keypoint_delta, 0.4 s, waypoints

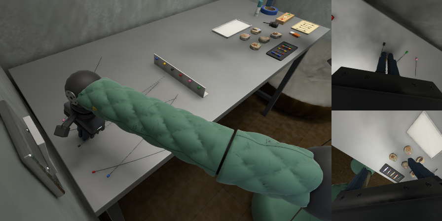R 435 282 939, 0 100 0, -5 0 100, 110. L -230 516 363, -28 96 5, -78 -25 57, 7. Camera 534, 3 73 68, 100 -5 0

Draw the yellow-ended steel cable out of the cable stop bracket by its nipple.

R500500500500500500499501500 L499488502494499504507503495
